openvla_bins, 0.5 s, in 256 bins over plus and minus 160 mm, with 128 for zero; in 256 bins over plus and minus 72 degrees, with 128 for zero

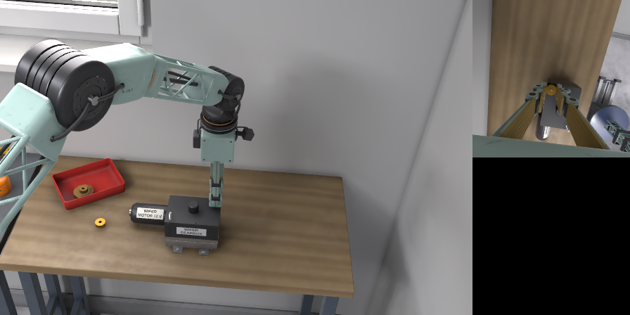R -53 99 1589, -5 76 65, -2 65 -76, 26. Camera 1237, 5 -76 -65

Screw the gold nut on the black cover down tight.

128 128 128 124 187 179 0
